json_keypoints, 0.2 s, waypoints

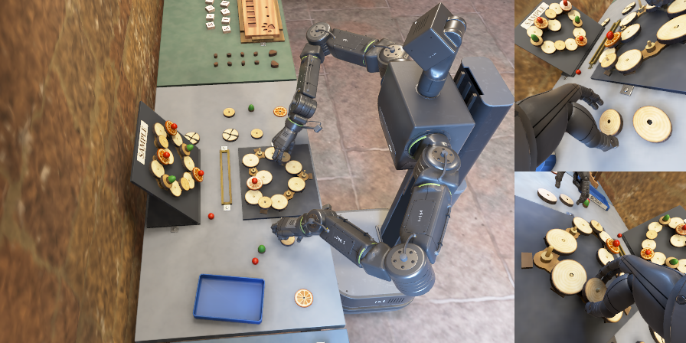R 422 -103 41, 0 0 -100, 76 65 0, 40, tips 13 12 104, 20 65 105, 5 65 105, -8 35 47, -18 35 43. L 443 209 31, 0 1 -100, -87 49 0, 59, tips 13 -3 105, 20 -75 105, 5 -74 105, -8 -34 55, -18 -32 50. Base. Camera 598 868 1259, -5 -60 -80, -100 7 1
{"right": {"points": [421.6, -102.6, 161.0, 399.0, -122.3, 40.9, 444.8, -83.1, 41.0], "thumb": [12.7, 12.4, 104.4], "index": [19.9, 65.3, 105.3], "middle": [5.0, 65.3, 105.1], "ring": [-8.5, 35.0, 47.4], "little": [-18.5, 34.5, 43.2]}, "left": {"points": [443.6, 208.8, 151.3, 409.1, 228.7, 31.5, 477.5, 190.0, 31.1], "thumb": [12.7, -3.4, 104.6], "index": [19.7, -74.6, 105.3], "middle": [5.4, -74.5, 105.1], "ring": [-8.0, -33.9, 54.9], "little": [-18.1, -32.4, 49.7]}, "base": [0.0, 0.0, 0.000]}

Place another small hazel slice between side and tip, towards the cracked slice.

{"right": {"points": [421.6, -102.1, 158.5, 404.6, -117.0, 38.5, 439.1, -87.5, 38.5], "thumb": [13.7, 28.4, 101.5], "index": [18.9, 56.9, 104.2], "middle": [5.1, 56.9, 103.1], "ring": [-8.6, 34.8, 47.9], "little": [-17.9, 33.8, 43.8]}, "left": {"points": [443.6, 208.6, 151.3, 409.1, 228.7, 31.5, 477.5, 190.0, 31.1], "thumb": [12.9, -3.9, 104.6], "index": [20.2, -75.0, 105.3], "middle": [5.4, -73.9, 105.1], "ring": [-8.0, -34.0, 55.1], "little": [-18.0, -32.4, 49.7]}}
